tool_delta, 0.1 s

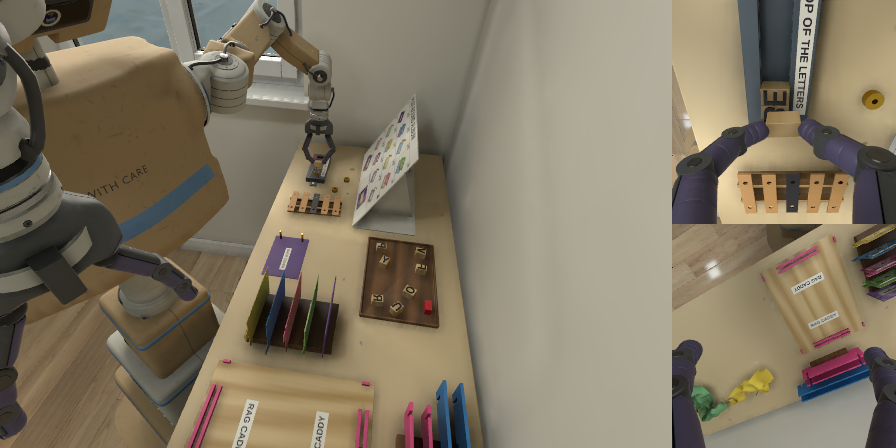R -180 281 147, 0 100 0, 61 0 79, 126, tips 0 -74 146, 0 74 147. L -37 664 1037, -1 99 -13, 100 0 -7, 22, tips 0 20 145, 0 -19 146. Base. Camera 737, 2 68 73, 100 -4 0

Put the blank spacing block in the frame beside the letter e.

R500500500500500500500 L531492507501501508485t500488495i500518493 B500500500
